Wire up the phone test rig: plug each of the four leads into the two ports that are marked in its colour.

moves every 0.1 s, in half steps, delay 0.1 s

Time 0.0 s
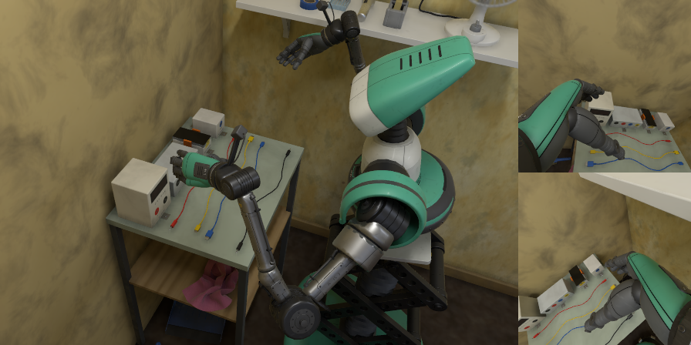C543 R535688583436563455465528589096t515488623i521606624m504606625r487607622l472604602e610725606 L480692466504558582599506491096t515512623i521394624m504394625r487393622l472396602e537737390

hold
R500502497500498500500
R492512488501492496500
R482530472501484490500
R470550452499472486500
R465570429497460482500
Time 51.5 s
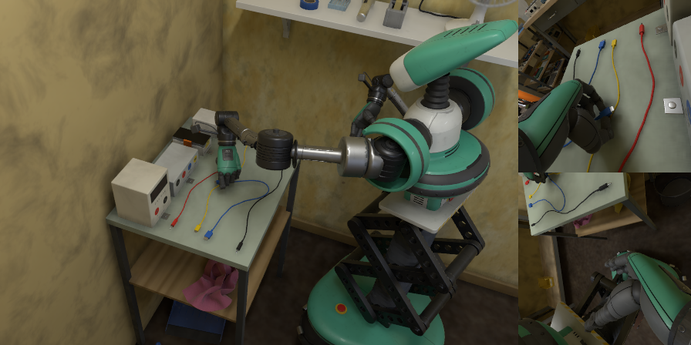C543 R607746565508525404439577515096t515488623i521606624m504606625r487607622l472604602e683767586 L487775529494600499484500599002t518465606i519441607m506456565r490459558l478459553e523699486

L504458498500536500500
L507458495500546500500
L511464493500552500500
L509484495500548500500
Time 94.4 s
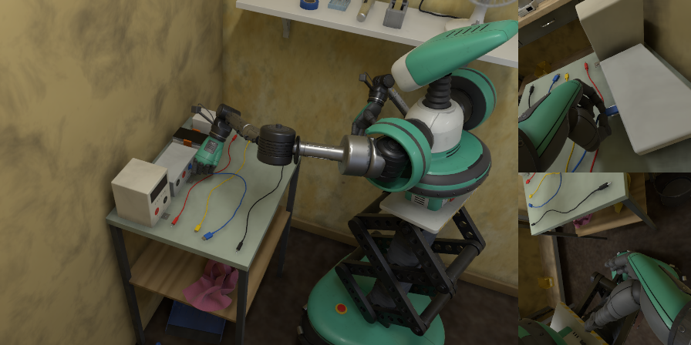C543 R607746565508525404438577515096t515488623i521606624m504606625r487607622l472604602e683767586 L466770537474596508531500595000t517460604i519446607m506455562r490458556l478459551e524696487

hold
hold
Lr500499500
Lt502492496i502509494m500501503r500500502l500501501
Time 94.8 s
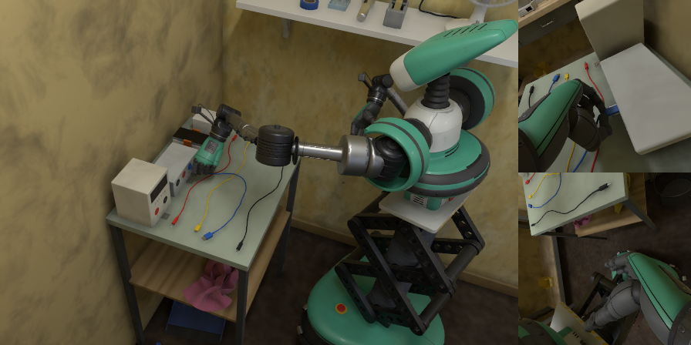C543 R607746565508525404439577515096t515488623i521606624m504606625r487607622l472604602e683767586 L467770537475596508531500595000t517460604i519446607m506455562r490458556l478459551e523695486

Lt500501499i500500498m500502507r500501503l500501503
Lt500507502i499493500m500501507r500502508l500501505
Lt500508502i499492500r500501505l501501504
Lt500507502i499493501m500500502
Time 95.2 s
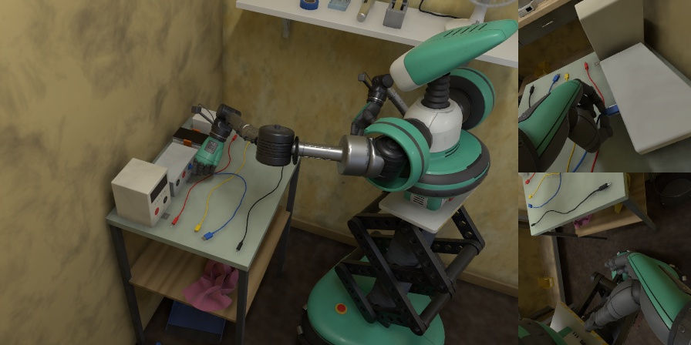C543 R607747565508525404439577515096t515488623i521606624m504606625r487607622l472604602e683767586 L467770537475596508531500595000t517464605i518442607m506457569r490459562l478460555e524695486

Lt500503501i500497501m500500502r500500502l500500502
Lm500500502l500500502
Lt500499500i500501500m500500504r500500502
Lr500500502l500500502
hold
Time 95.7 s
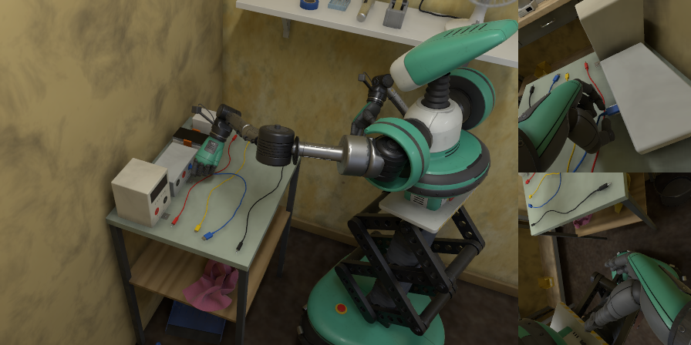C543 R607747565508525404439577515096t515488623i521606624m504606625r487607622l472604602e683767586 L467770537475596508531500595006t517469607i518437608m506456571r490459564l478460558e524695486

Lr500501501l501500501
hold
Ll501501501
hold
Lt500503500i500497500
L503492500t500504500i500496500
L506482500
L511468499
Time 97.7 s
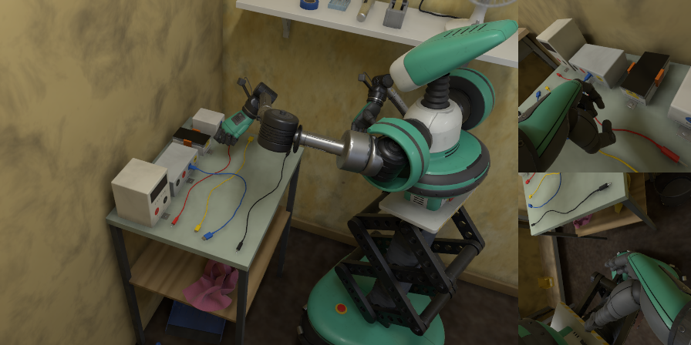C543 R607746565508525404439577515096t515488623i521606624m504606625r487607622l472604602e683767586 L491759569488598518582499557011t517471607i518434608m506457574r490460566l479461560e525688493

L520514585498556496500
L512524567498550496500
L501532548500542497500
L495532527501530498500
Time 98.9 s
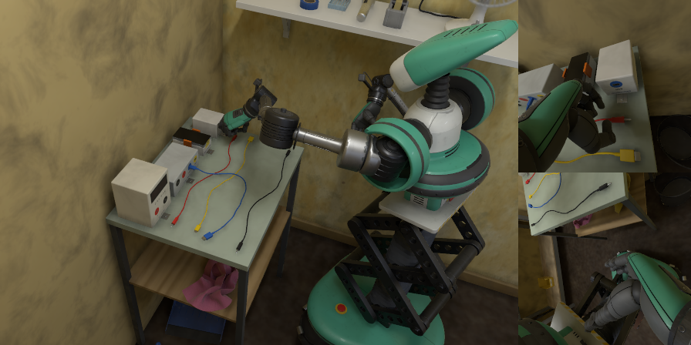C543 R607746565508525404439577515096t515488623i521606624m504606625r487607622l472604602e683767586 L495770590503598518600496506011t517471607i518434608m506457574r490460566l479461560e526693501

L502540507502500501500
L502538507
L500530506
L500520503
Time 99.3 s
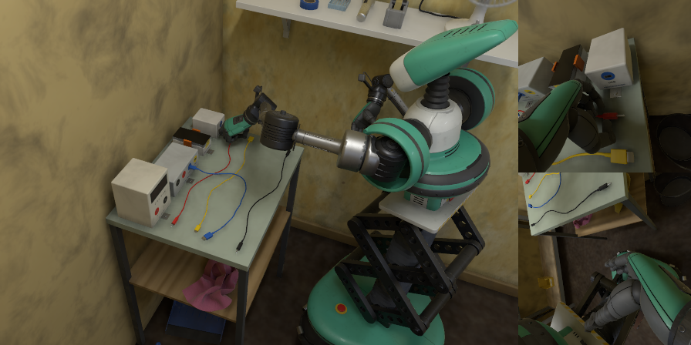C543 R607747565508525404439577515096t515488623i521606624m504606625r487607622l472604602e683767586 L495777591502598519600497506011t517471607i518434608m506457574r490460566l479461560e527697504

L502514501
L502506501
Li499500500e502496504
hold
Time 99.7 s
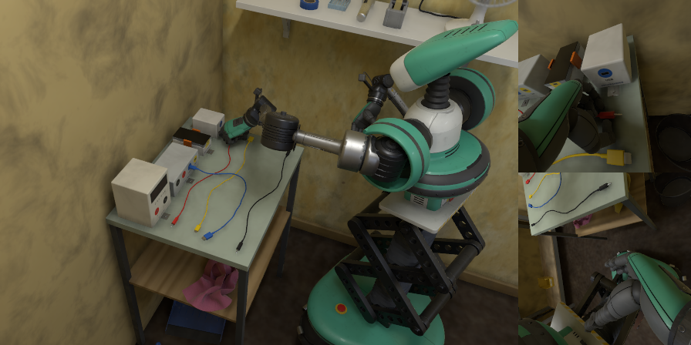C543 R607746565508525404438577515096t515488623i521606624m504606625r487607622l472604602e683767586 L495779591502598519600497507011t517471606i518434607m506457574r490460566l479461560e527698505

Lt500501500
Lt500498500i500502501
Lt500495501i500504501
hold
Lt500497500i500505500
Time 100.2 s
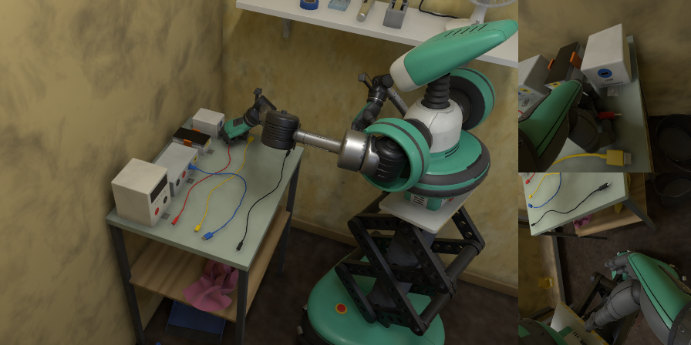C543 R607747565508525404439577515096t515488623i521606624m504606625r487607622l472604602e683767586 L495779592502598519600497507009t517470606i517435608m506457574r490460566l479461560e527697505

Lt500498500i500505500
Li500505500
Lt500498500i500505500
Li500502500
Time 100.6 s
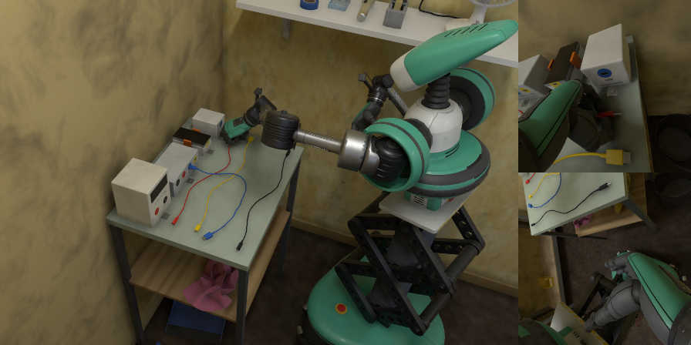C543 R607746565508525404439577515096t515488623i521606624m504606625r487607622l472604602e683767586 L495779592502598519600497507003t517467606i518440608m506457574r490460566l479461560e527697505

Lt500500499i500501499m500500499r500500499l500500499
Lt501498498i501503498m500500497r500500497l500500497
Ll501500497
Lt500497499m500500497r500500497
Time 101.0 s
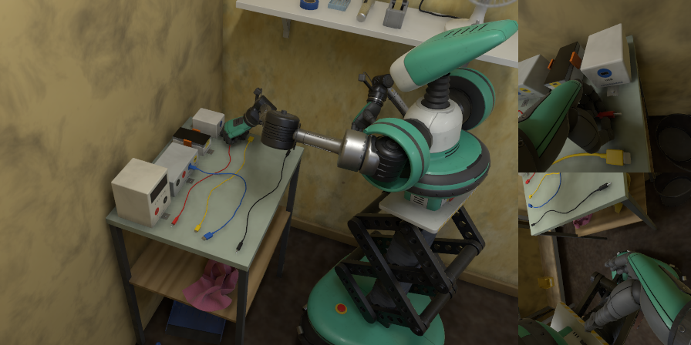C543 R607747565508525404439577515096t515488623i521606624m504606625r487607622l472604602e683767586 L495779592502598519600497507003t517467606i518441607m507457573r490460565l479461559e527697505

Lm500500497r500500497l501499497
Li500503500m500500497r500500497
Lm500500497r500500497
L500502500t500498500m500500497r500499498l500500498
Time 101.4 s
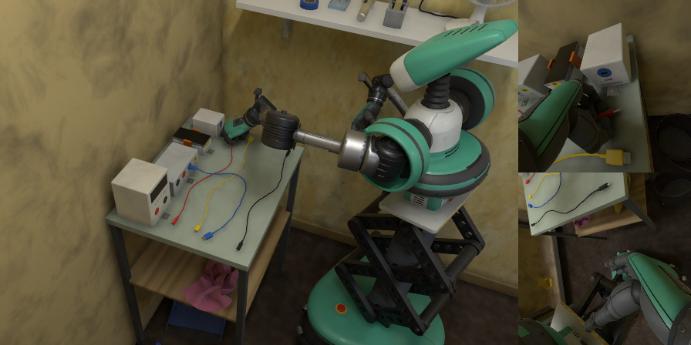C543 R607746565508525404439577515096t515488623i521606624m504606625r487607622l472604602e683767586 L495779592502598519600497507001t518465605i519442606m507456569r490460561l479460555e527697505

L500500500l499499499
L500496500m500499500r499498500
L500488500m500500501l500500501
L501480498t501496499i501504499m500500502
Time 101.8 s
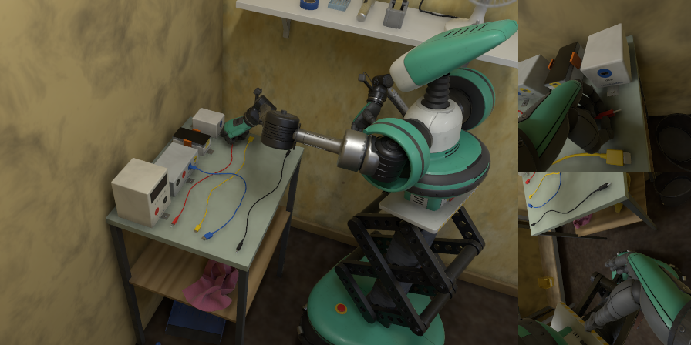C543 R607747565508525404439577515096t515488623i521606624m504606625r487607622l472604602e683767586 L495779592502598519600497507001t517466606i519443607m507456566r490459560l478459554e527697505

L500474497501496498500r500500501
L500474494503488497500t501495498i501504498m500499500r500500499
L496472489505474494500t500496498m500499498r500500498l500499498
L496470483508460491500i500504498m500500497
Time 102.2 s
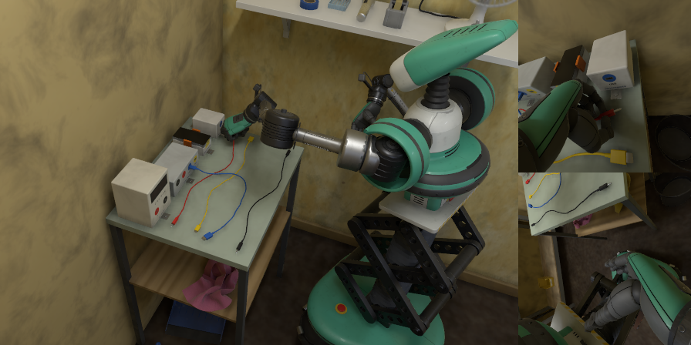C543 R607746565508525404439577515096t515488623i521606624m504606625r487607622l472604602e683767586 L495775591502598520599496510000t518465606i519444608m507456568r490459560l478460555e527695504

L494468479509448489500m500500497r500499498
L494468476510444488500r500499498l501500499
L494470476512442486500i501505498m500499498
L492470475512442486500t500497499l500499499
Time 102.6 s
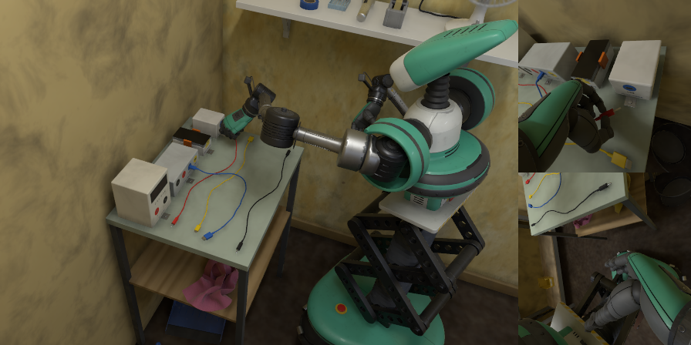C543 R607746565508525404439577515096t515488623i521606624m504606625r487607622l472604602e683767586 L494768588502596527590487541000t518464606i518443608m507456565r490458558l478459553e527694504

L492470475512442486500
L492470469509444486500t500496498i501505497
L483472452507450488500t500496498i501504497
L468472432509456489500
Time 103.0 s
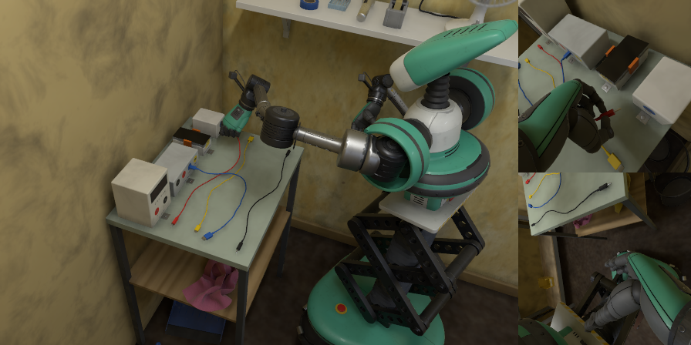C543 R607746565508525404439577515096t515488623i521606624m504606625r487607622l472604602e683767586 L492762582498594534564475572000t518465606i519444608m507455564r490458557l478458552e527693503

L457476409508460491500e487486432
L449478392506466492500
L454486383505474494500t500497499
L461496378502480494500
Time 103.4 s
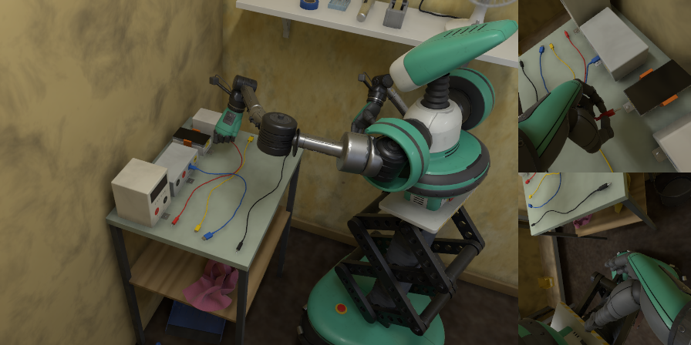C543 R607747565508525404439577515096t515488623i521606624m504606625r487607622l472604602e683767586 L484757566494592538539467586000t518464606i519444608m507455563r490458557l478458552e524691490

L472510378
L482520378498496499500
L493528387
L501534402500500500500t500495498i501505497
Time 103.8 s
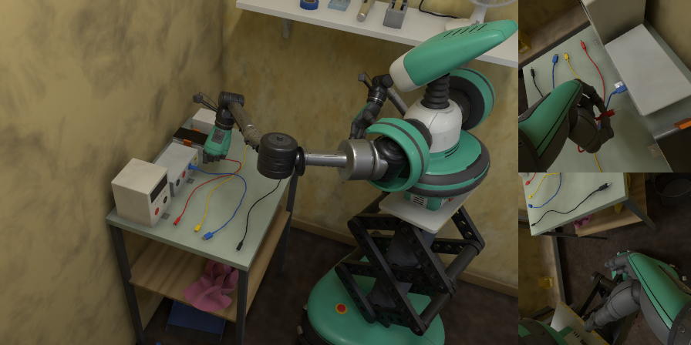C543 R607746565508525404439577515096t515488623i521606624m504606625r487607622l472604602e683767586 L477758541492592538530465589000t518465606i519444608m507455563r490458557l478458552e525693469

L510538425i501506497r500499499
L518540444t500497499i501504498
L517532462
L512522476
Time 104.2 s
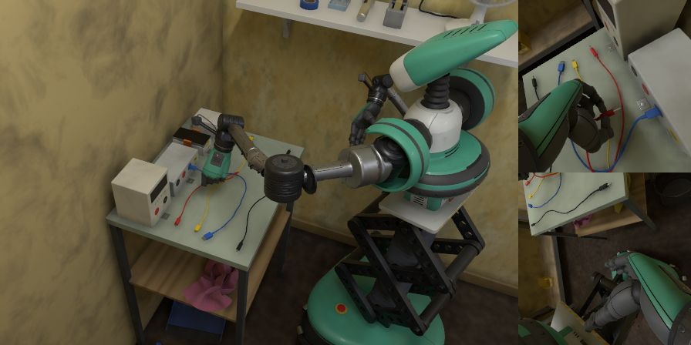C543 R607746565508525404439577515096t515488623i521606624m504606625r487607622l472604602e683767586 L479765524492592539531465589000t518464606i519444608m507455563r490457556l478458551e529696455

L506510490i500504497
L503504497
hold
hold
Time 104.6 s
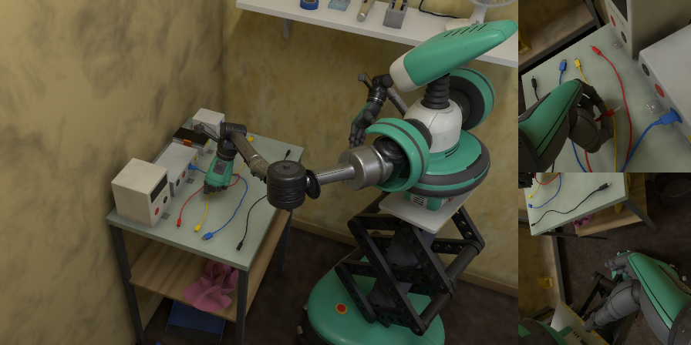C543 R607746565508525404439577515096t515488623i521606624m504606625r487607622l472604602e683767586 L480769521492592539530465589000t518465606i519444608m507455563r490457556l478458551e530697452

hold
hold
L489498504500502500500
L475498508500504500500
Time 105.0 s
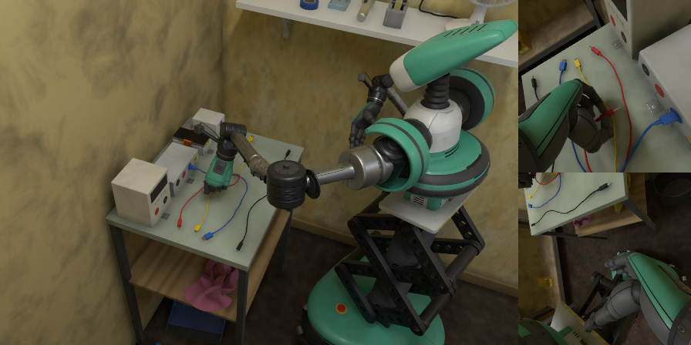C543 R607746565508525404439577515096t515488623i521606624m504606625r487607622l472604602e683767586 L480769521492592539530465589000t518465606i519444608m507455563r490457556l478458551e530697452

L460498513500506503500
L452498517500508503500e490492528
L449498517500510503500e489492532
L450496516500508503500t500496498i501505497e490496531
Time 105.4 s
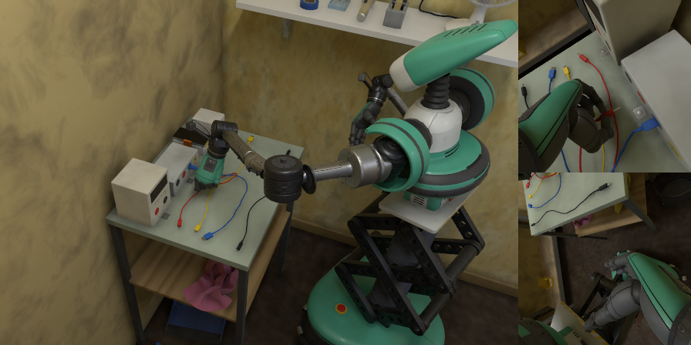C543 R607746565508525404439577515096t515488623i521606624m504606625r487607622l472604602e683767586 L472768524493592539535465587000t518465606i519444608m507455563r490457556l478458551e528696456

L461498512500506503500t500495498e492498525
L474500509t500496498m500500499
L484498507t500497499i501504498
L486498504
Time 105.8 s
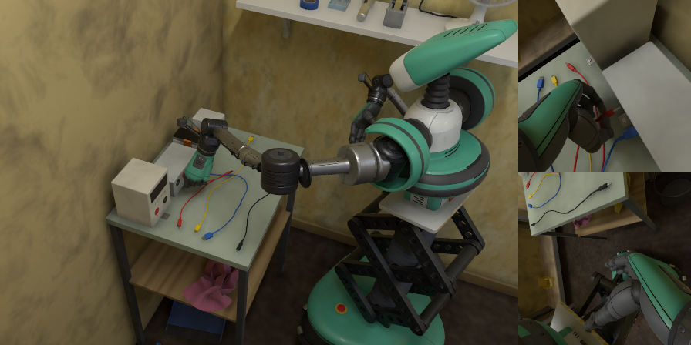C543 R607747565508525404439577515096t515488623i521606624m504606625r487607622l472604602e683767586 L465768526494592540539466586000t518465606i519444608m507455563r490457556l478458551e526696462

L489498504m500500501
L492500504
hold
L497500500t501496498i501505497
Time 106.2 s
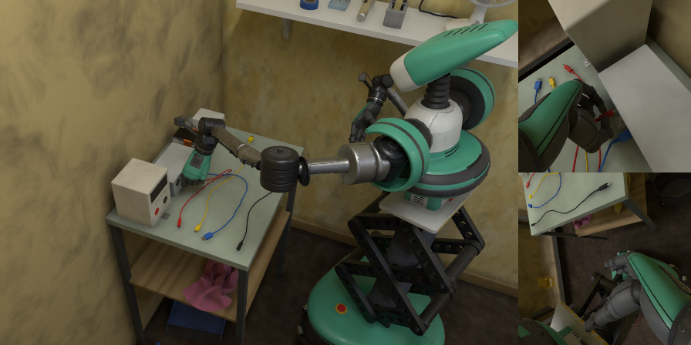C543 R607746565508525404439577515096t515488623i521606624m504606625r487607622l472604602e683767586 L463768527494592540539466586000t517465606i519444608m507455564r490457556l478458551e526696464

Lt501495497i501506496m500500499
Lt501494497i501507496
Lt501493496i501508495
Lt502489494i502511493
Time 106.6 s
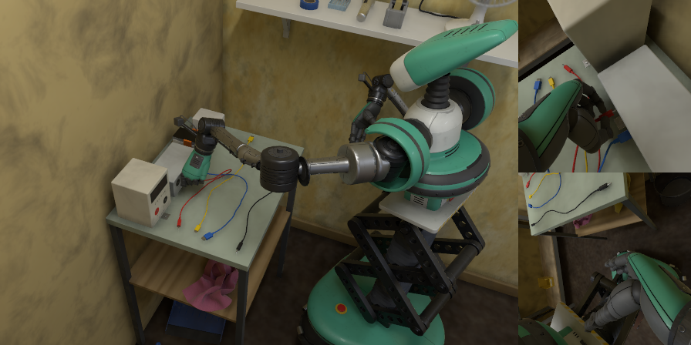C543 R607746565508525404439577515096t515488623i521606624m504606625r487607622l472604602e683767586 L462768527493592540539466586000t517465606i519444608m507455563r490457556l478458551e526696464

L497500500t503480488i504518487m500501502r500501501l501501501
L493500502t505473481i506524479m500500501l501501500
L491496505i504525478r499500500
L486498504t506472480m500500499r500499499l500500499
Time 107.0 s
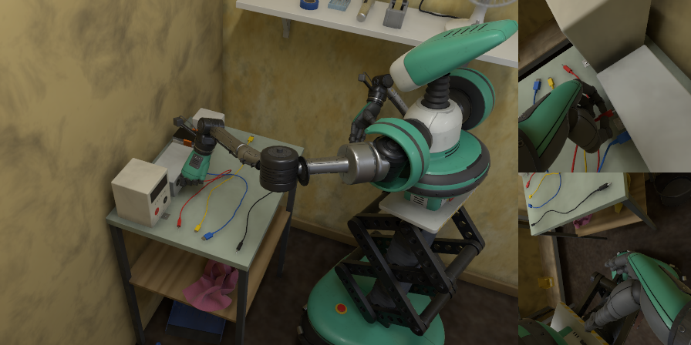C543 R607746565508525404439577515096t515488623i521606624m504606625r487607622l472604602e683767586 L462768528494592540539466586000t516464606i519444608m507455564r490458557l478459552e526696464

L482498506i506525479m500500499
L479498506t506473480
L476498506
L479500506
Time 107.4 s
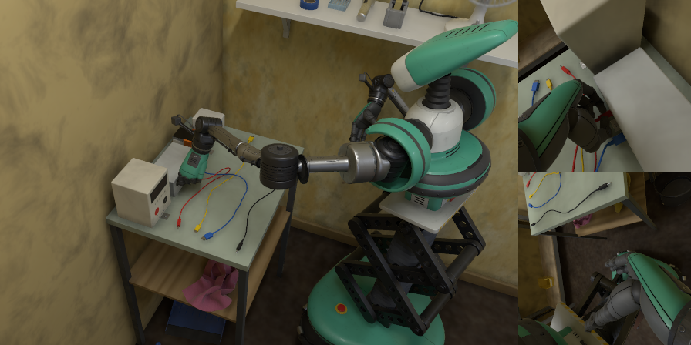C543 R608746565508525404438577515096t515488623i521606624m504606625r487607622l472604602e683767586 L460768528494592539539466586000t516464607i519444608m507455563r490457556l478459551e525696466

L481500505t506473478l500499500
hold
hold
hold
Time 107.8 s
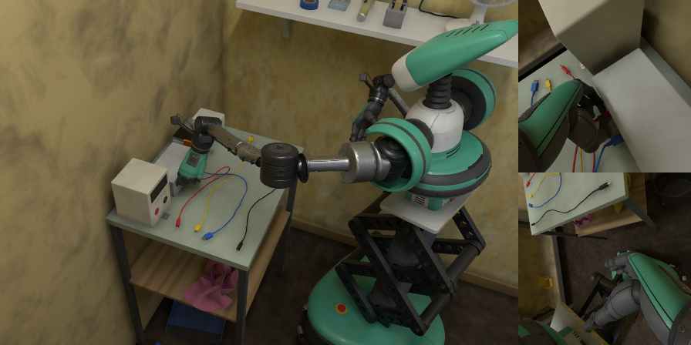C543 R608746565508525404438577515096t515488623i521606624m504606625r487607622l472604602e683767586 L460768529493592539538466586000t515463607i519444608m507455563r490457556l478458551e525696468

L492500501t507475481i506524481
L497500500t503488493i503512493
L498500499t500501500i500501500
Lt500501500i500499500
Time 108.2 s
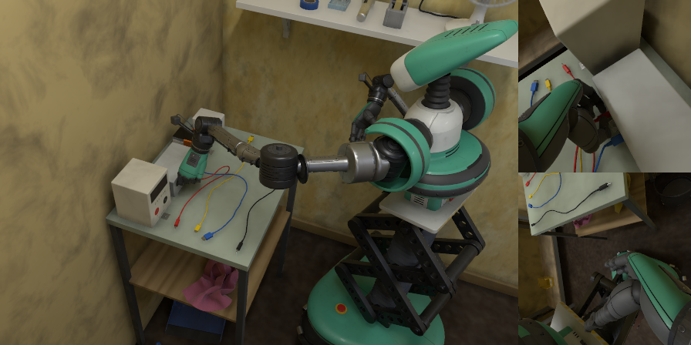C543 R607746565508525404438577515096t515488623i521606624m504606625r487607622l472604602e683767586 L460768529493592540538466586000t514464607i518444608m507455563r490457556l478458551e525696467

Lt500502500i500498500
Lt500502500i499497500
Lt500504500i499496500
Lt502508502i499493500m500501505r500502503l501502502
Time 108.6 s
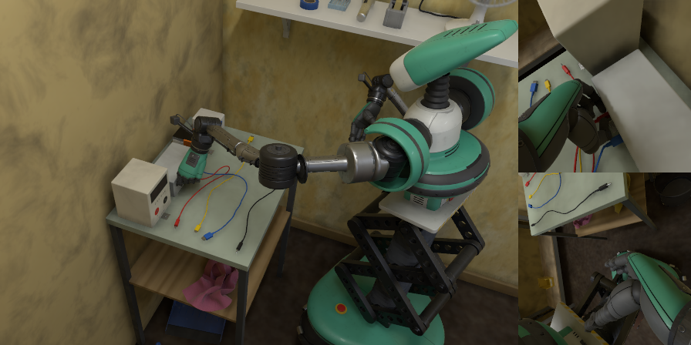C543 R607747565508525404439577515096t515488623i521606624m504606625r487607622l472604602e683767586 L459768529493592540539466586002t514466607i518442608m507455563r490457556l478458551e525696467

Lt503506500m500502507r500501503l500501503
Lt503502499m500501508r500502506l500501504
L502498501t502500499i500498500m500500506r500501503l500501503
L503492500t500502499i499496499m500500504r500500502l501502504
